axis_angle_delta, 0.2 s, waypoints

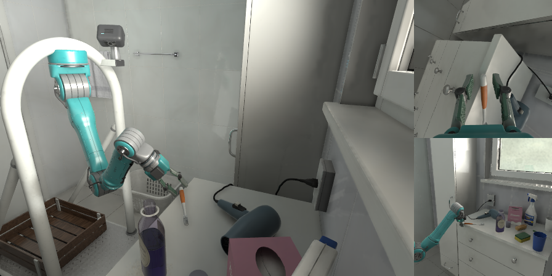R 900 -120 120, 53 36 -76, 63 43 64, 40. Camera 1248 -733 554, -35 88 -33, 93 38 2

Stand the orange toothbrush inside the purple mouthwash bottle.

position: 0.0 0.1 0.0; gripper: 0.9
